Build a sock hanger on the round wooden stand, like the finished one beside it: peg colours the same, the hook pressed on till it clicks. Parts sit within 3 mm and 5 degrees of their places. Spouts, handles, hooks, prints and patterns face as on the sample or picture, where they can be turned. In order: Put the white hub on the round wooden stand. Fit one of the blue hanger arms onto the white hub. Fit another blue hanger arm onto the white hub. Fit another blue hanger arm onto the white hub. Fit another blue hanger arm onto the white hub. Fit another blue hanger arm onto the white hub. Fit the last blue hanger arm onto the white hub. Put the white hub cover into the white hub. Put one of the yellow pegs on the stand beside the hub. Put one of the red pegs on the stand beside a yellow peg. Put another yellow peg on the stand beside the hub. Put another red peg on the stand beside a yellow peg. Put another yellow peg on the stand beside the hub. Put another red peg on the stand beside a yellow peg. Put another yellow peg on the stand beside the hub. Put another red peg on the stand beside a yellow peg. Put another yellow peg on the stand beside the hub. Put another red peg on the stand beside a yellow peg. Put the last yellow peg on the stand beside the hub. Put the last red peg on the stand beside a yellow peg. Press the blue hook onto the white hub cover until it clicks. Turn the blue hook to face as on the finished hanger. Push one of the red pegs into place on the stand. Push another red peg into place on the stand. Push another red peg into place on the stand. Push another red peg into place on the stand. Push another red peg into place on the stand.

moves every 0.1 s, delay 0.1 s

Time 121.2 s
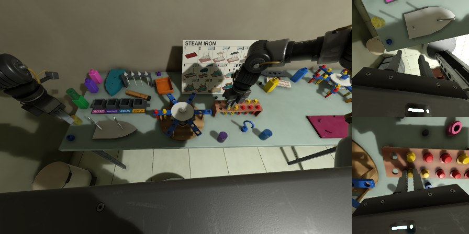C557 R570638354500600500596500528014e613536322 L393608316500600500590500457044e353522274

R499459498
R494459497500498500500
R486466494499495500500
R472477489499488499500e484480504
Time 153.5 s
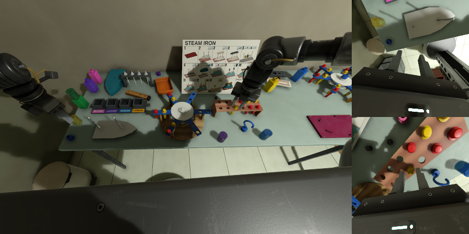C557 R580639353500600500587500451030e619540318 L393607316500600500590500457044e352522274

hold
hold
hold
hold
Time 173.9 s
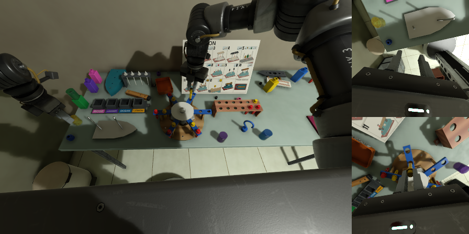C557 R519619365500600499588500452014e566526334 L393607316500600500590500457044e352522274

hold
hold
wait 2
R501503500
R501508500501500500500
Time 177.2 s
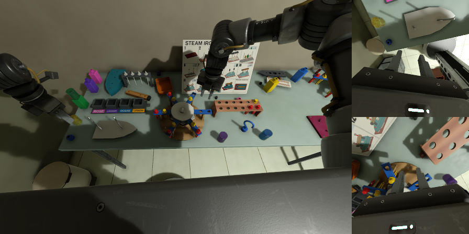C557 R548629361500600500588500452030e592529330 L393607316500600500590500457044e352522274

R570505490e558506477
R570505490e557512474
R570506490e556513470
R569506491e551515469
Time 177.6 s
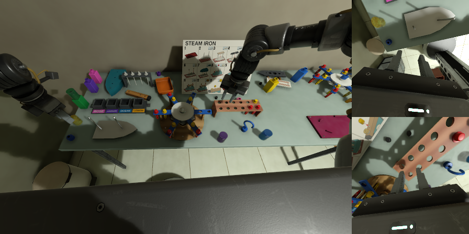C557 R572631358500600500588500452030e615533320 L393607316500600500590500457044e353522274

R566507491
R555511493
R542516494
R523518497
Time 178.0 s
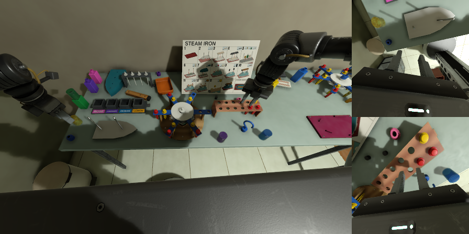C557 R595635355500600500588501452030e628538310 L393607316500600500590500457044e352522274

R510516499
R502510500500500500500
hold
hold
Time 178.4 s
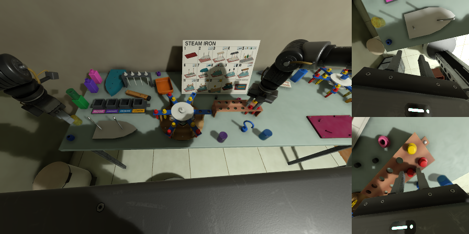C557 R600640354500600500588500452030e630541309 L393608316500600500590500457044e353522274

hold
hold
hold
R500500500500500500478
hold
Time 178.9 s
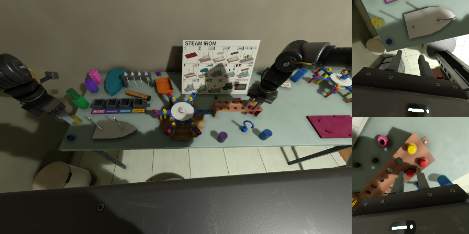C557 R600640354500600500588500452030e630541309 L393608316500600500590500457044e353522274

hold
hold
hold
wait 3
R500491500
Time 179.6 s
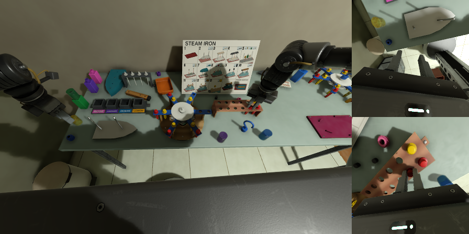C557 R600640354500600500588500452015e630541309 L393608316500600500590500457044e353522274

R500480500
R500466500
R499458500
R494459501500498500500
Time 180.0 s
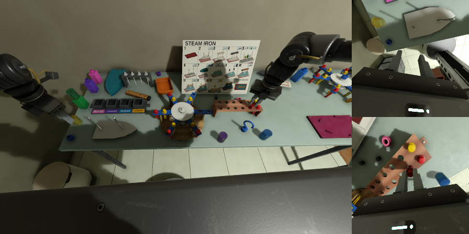C557 R600627354499600501588501452015e631535307 L393608316500600500590500457044e353522274

R486466503499495500500
R471476508499488500500
R456484513500482499500
R443491516500478499500
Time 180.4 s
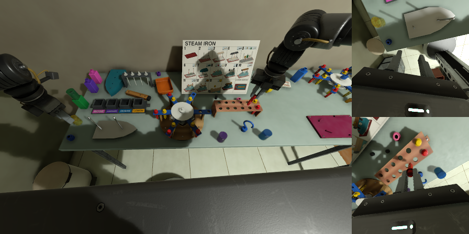C557 R590619357500600500593500464015e625529311 L393607316500600500590501457044e352522274

R436495517500476500500
R434496517500474501500
R434497517500474501500
R434497517500474500500e443493526
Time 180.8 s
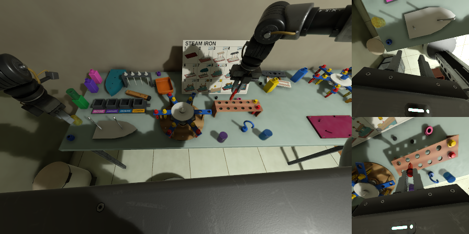C557 R563617364500600500600500501015e607527323 L393608316500600500590500457044e353522274

R434497517500474500500e440493523
R433497518501473500500e437494520
R435497518501474500500
R441499516500477500500
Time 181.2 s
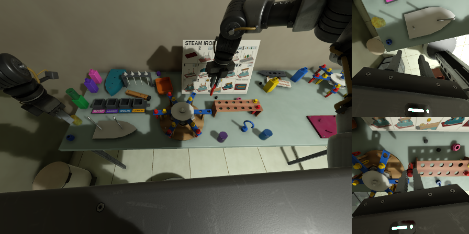C557 R538616371501600500594499535015e583525331 L393608316500600500590500457044e353522274

R450501513500480500500
R464505509500485501500
R478508506501491501500
R491507503
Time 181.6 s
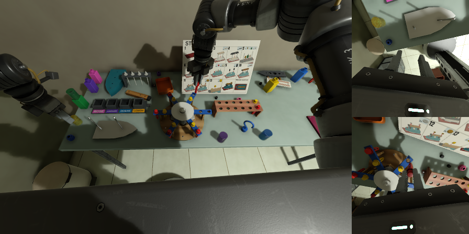C557 R525618374500600500586500551015e567527334 L393608316500600500590500457044e353522274

R498505501500499500500
hold
hold
hold
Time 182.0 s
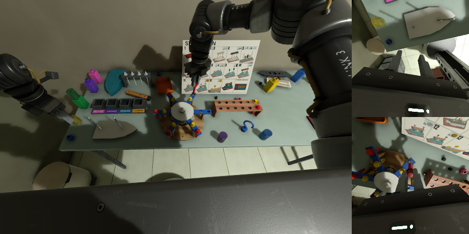C557 R524619375500600500586500552015e566528334 L393608316500600500590500457044e353522274

hold
hold
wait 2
R500508500
R500518500500499501500
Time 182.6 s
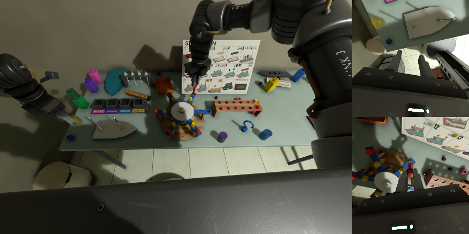C557 R524619375500600500586500552015e566528334 L393608316500600500590500457044e353522274

R500528500
R500531500
R500528500
R500520500
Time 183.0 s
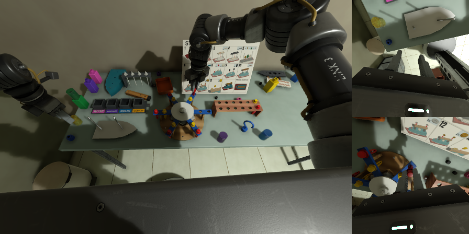C557 R524631374499600499585501552015e565536335 L393608316500600500590500457044e353522274

R500513500
R500511499
R500507500
hold
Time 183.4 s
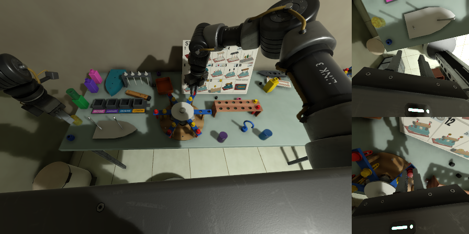C557 R524635375499600500585501552015e565539336 L393608316500600500590500457044e353522274

hold
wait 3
R500500500500500500515
hold
hold
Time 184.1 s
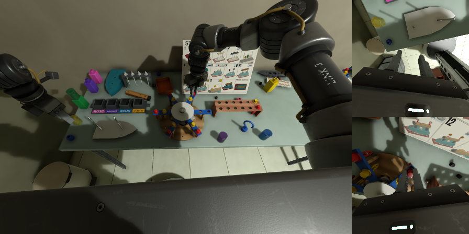C557 R524635375499600500585501552024e565539336 L393608316500600500590500457044e353522274

hold
hold
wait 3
R502491499
R505483499
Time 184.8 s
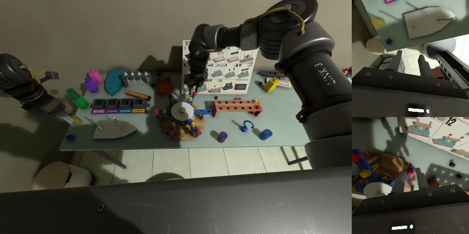C557 R524635374499600500585501552030e565538336 L393608316500600500590500457044e353522274

R517479498
R532484496
R552492494
R564499493500501500500e553491490
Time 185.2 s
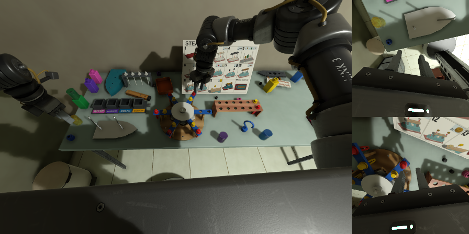C557 R535628373499600500585501552030e577533334 L393608316500600500590500457044e353522274

R572504491
R573505491
R574505490500500499500e560506480
R573505491e556508478
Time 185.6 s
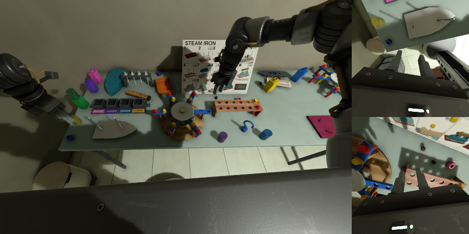C557 R566630369500600500586500552030e599532328 L393607316500600500590500457044e353522274

R574505491e554510475
R574506491e549511474
R574506491e546511472
R571507491e538508474
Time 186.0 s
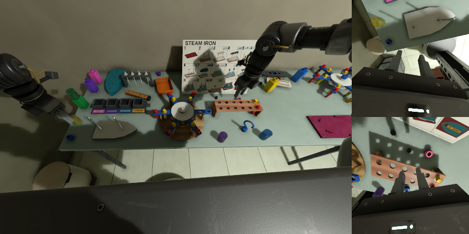C557 R594632366500600500586500552030e618536318 L393607316500600500590500457044e352522274

R559511493e529510479
R545516495e521516485
R526518497
R512517499
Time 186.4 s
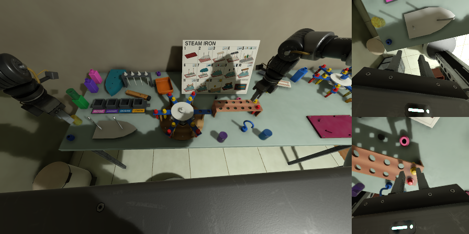C557 R609637364500600500586500552030e627542312 L393607316500600500590500457044e352522274

R502510500
hold
R499500500501501500500
hold
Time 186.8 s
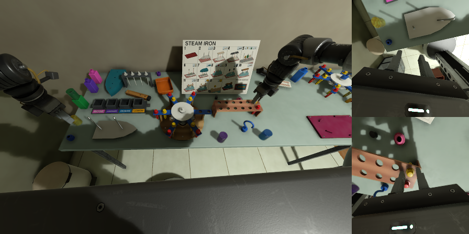C557 R610640364500600500586500552030e627543312 L393608316500600500590500457044e353522274

hold
hold
hold
R500499500500500500479
hold
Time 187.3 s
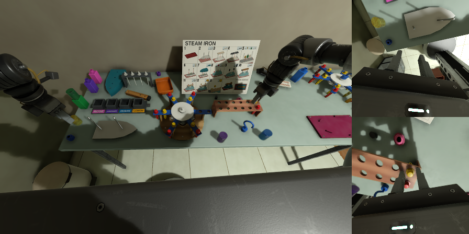C557 R610640364500600501586500551030e627543312 L393608316500600500590500457044e353522274

R500500500
hold
hold
hold
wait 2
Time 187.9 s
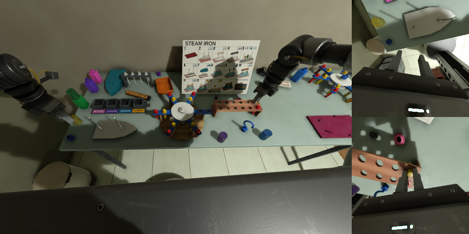C557 R610640364500600501586500551015e627543312 L393608316500600500590500457044e353522274

R500491500
R500480500
R500465500
R499458499
R493459498
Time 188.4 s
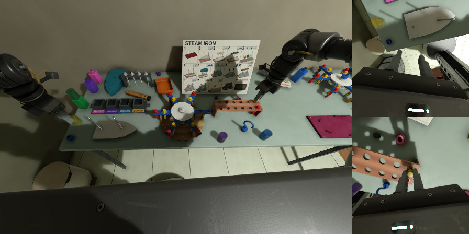C557 R610631364500600501586500551015e629537310 L393608316500600500590500457044e352522274

R485466496
R469477492
R453484489
R440491486e480484513
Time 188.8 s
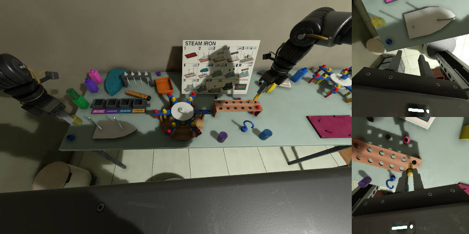C557 R602619362500600501586499551015e627532310 L393607316500600500590500457044e352522274

R434494484e474483517
R432497483e470487520
R432497483e469494521
R432498483e464497523
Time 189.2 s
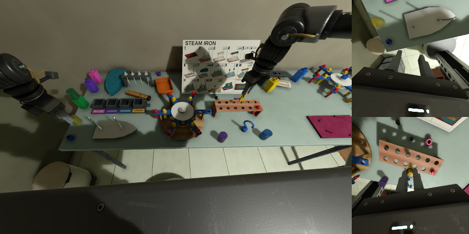C557 R574617356501600501586499551015e616527317 L393607316500600500590500457044e353522274

R433497483e459496523
R433497484e454496523
R433497484499499501500e452496521
R438499484
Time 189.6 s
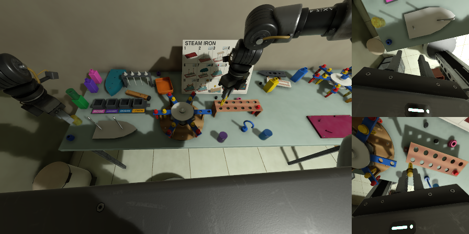C557 R551616350501600501586499551015e600525326 L393607316500600500590500457044e353522274

R446501486e455495514
R462505490e464493509
R477508495e475494505
R490507498e489501503
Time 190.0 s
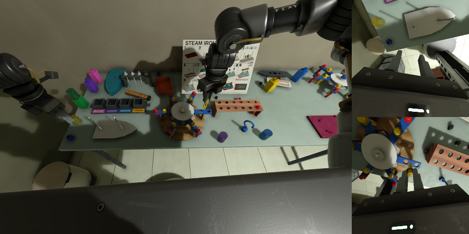C557 R533617345500600500586500552015e586523330 L393607316500600500590500457044e353522274

R497505500
hold
hold
hold
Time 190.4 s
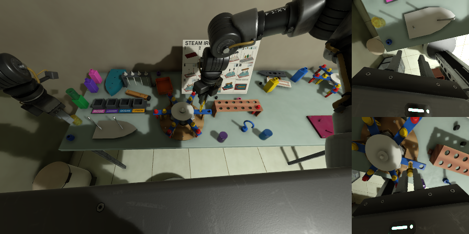C557 R531619345500600500586500552015e585524330 L393607316500600500590500457044e353522274

hold
hold
hold
R501507499500501499500
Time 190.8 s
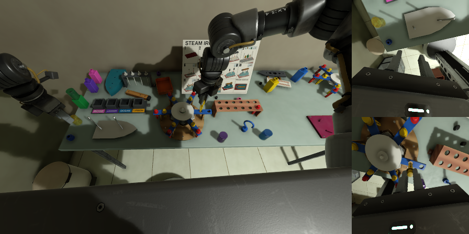C557 R531619345500600500586500552015e585524331 L393607316500600500590500457044e353522274

R501515498501502499500
R500526498
R500531499
R500529500
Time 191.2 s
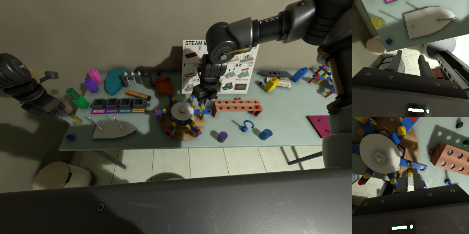C557 R531627345501600501586499550015e584530332 L393607316500600500590500457044e353522274

R500522500
R500515500
R500512499
R500508500
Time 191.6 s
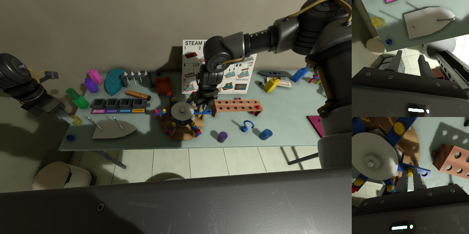C557 R531634345501600501586499550015e583535334 L393607316500600500590500457044e353522274

hold
hold
hold
R500499499500501500515
hold
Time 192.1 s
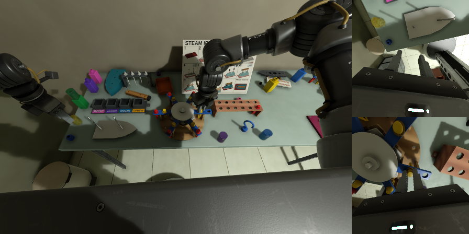C557 R531635345501600501587499550017e583536334 L393607316500600500590500457044e353522274

hold
R501500500
hold
hold
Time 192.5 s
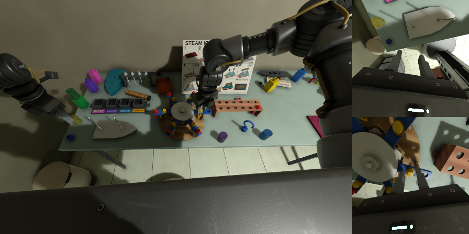C557 R531635345501600501587499550030e583536334 L393607316500600500590500457044e353522274

R500500500
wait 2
R501492500
R504484500
R514480502
R528484503e525486491
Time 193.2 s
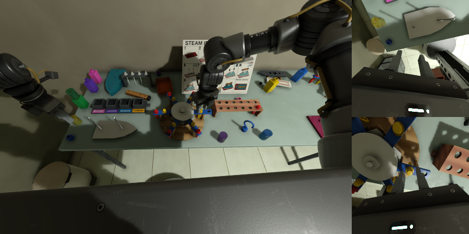C557 R532631345501600501587499550030e585532332 L393607316500600500590500457044e353522274

R546491505500499500500e540490486
R559498507e549495482
R567504508e555501478
R569505509e553504476
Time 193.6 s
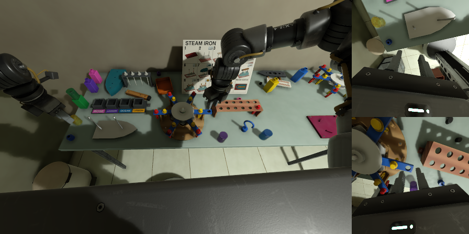C557 R550628347501600501586499550030e602530326 L393607316500600500590500457044e353522274

R570506508499499500500e550506474
R569505508e547505472
R569505508e544509471
R569505508500500500500e540512471
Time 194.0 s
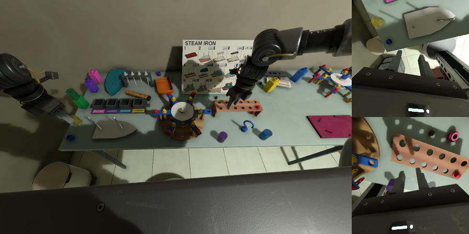C557 R576631350500600500586500551030e621533316 L393607316500600500590500457044e353522274

R568506508e536514472
R565508508500499500500e528510476
R555512507e519510483
R541517505e513515489
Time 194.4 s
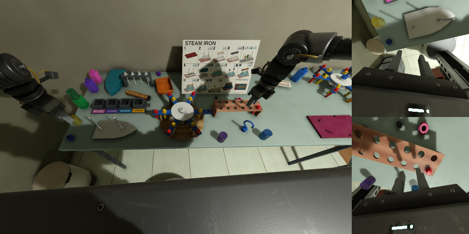C557 R604634353499600500585501552030e632537306 L393607316500600500590500457044e352522274

R523518503e507516495
R509516501e503514499
R501510500
hold
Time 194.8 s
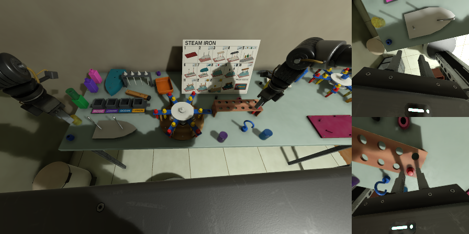C557 R610640354500600499585501552030e634543305 L393607316500600500590500457044e353522274

R500500500
hold
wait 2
R500500500500500500479
hold
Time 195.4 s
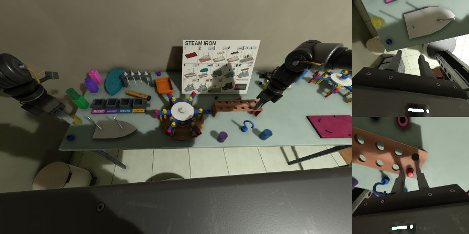C557 R610640354500600500585500552030e634543305 L393607316500600500590500457044e353522274

hold
hold
hold
hold
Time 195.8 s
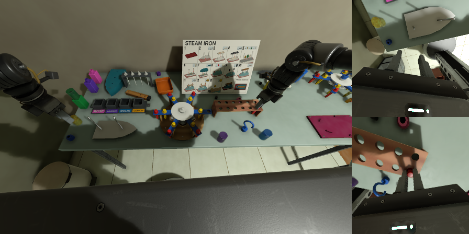C557 R610640354500600500585500552015e634543305 L393607316500600500590500457044e353522274

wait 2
R500490500
R500479500
R500464500
R498457499
R492459499
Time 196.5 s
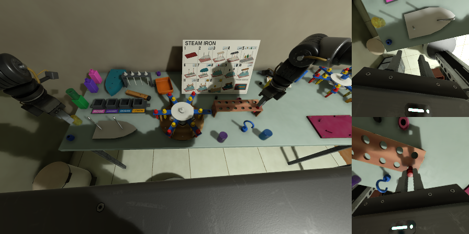C557 R610631354500600500585500552015e635537303 L393607316500600500590500457044e353522274

R483467498
R466477495
R451484494e481481515
R438491492500501500500e473479521
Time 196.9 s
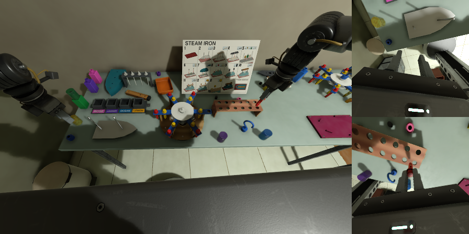C557 R601619353500600500585500552015e631531305 L393607316500600500590500457044e352522274

R432494491e468483525
R429496490e464490528
R430497490
R430497490500501500500
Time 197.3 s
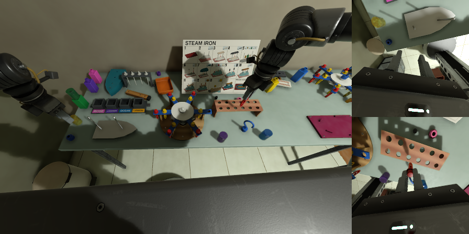C557 R576617350500600500586499551015e618526316 L393607316500600500590500457044e353522274

R431497490
R436498491
R444500492e457497520
R460505495e468500514
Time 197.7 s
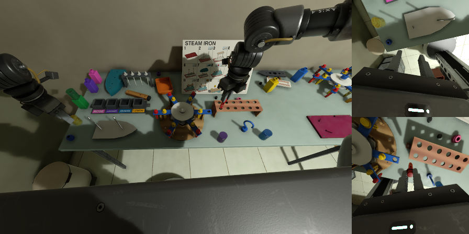C557 R548616346501600500586499550015e601525325 L393608316500600500590500457044e353522274

R477508497
R490508499
R497505500
R500502500
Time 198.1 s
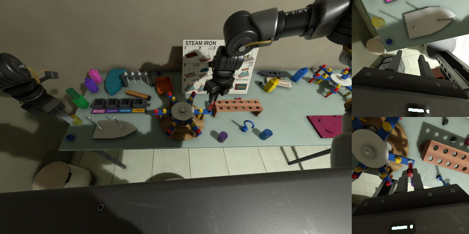C557 R541618345500600500586499550015e595526328 L393607316500600500590500457044e353522274

hold
hold
hold
hold
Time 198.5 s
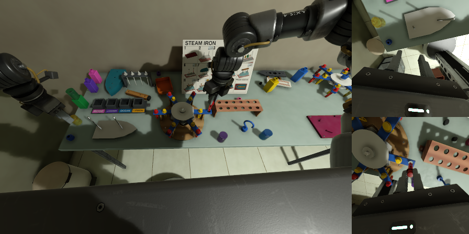C557 R541618345500600500586499550015e595526328 L393607316500600500590500457044e353522274

hold
R501504500500500501500
R501510500
R501520500
R501526500
R501528500
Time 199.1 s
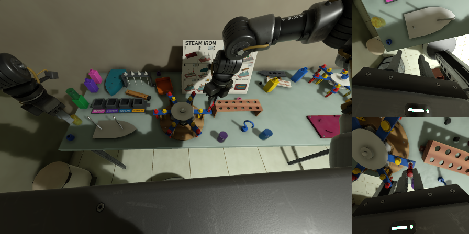C557 R542623345500600500586500550015e595531329 L393607316500600500590500457044e353522274

R500525500500500500500
R500520499
R500515500
R500510501
